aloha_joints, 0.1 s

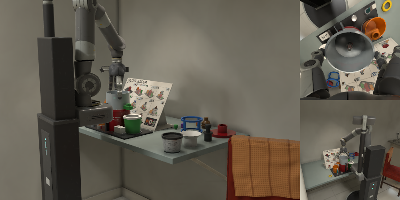R joints 15 -2 51 130 -14 61 -49, 352 216 959, 0 0 -100, 38 92 0, 147, tips 0 -86 176, 30 124 158, 0 84 178, -30 123 158. Torso joints 675. Base. Camera -757 -1759 1317, 55 82 -17, 83 -56 -1
[0.265, -0.037, 0.890, 2.262, -0.253, 1.058, -0.859, 0.97, 0.000, -0.086, 0.176, 0.030, 0.124, 0.158, 0.000, 0.084, 0.178, -0.030, 0.123, 0.158, 0.675, 0.000, 0.000, 0.000]

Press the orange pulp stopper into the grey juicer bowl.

[0.277, -0.043, 0.866, 2.214, -0.269, 1.121, -0.943, 0.97, 0.000, -0.086, 0.176, 0.030, 0.124, 0.158, 0.000, 0.084, 0.178, -0.030, 0.124, 0.157, 0.675, 0.000, 0.000, 0.000]
